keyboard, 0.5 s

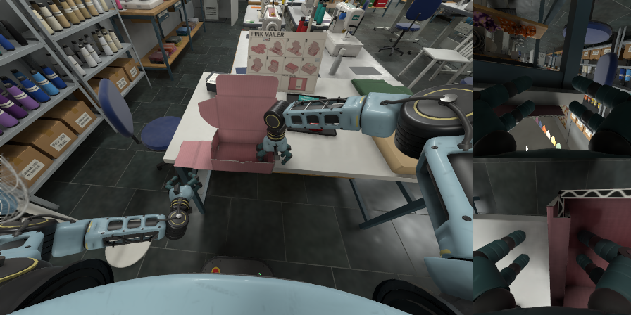R 148 520 385, 10 99 -1, -99 10 7, 63, tips 19 -40 125, 19 39 124, -19 42 124, -19 -41 124. L -218 583 335, -15 31 94, -97 14 -21, 44, tips 19 30 114, 19 -30 114, -19 -30 115, -19 30 114. Base. Head 3 53. Camera 1335, 0 80 60, 100 0 0

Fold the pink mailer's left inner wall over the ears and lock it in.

R> z3 index 0 1 2 L> d3 r59 w21 k1 e13 l4
